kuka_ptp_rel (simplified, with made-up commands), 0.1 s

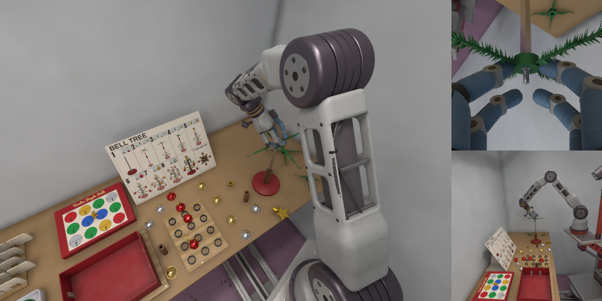R joints 26 35 100 -32 76 55, 582 -319 322, -59 -29 -75, 44 -90 0, 23, tips 18 -19 147, 18 20 147, -18 14 145, -18 -13 145. Torso joints 521. Base. Camera 360 223 939, 43 -46 -78, -73 -68 0

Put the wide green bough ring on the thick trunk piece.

PTP_REL {A1 0.00, A2 1.10, A3 0.36, A4 -0.22, A5 -1.24, A6 0.81}
GRIP(8.1)
